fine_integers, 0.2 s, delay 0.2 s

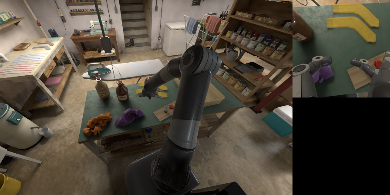R 646 -172 179, 46 -15 -87, -31 -95 0, 50, tips 0 -38 160, 30 125 157, 0 35 162, -30 125 157. Camera 13 125 899, 63 -28 -73, -40 -92 0
64649,-17154,17935,29324,-4639,7597,4954,0,-3757,15952,3034,12513,15661,0,3526,16165,-3034,12458,15691

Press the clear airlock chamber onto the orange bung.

57548,-23536,14532,28818,-6243,7227,4983,0,-3738,16008,3034,12419,15687,0,3486,16204,-3034,12458,15692
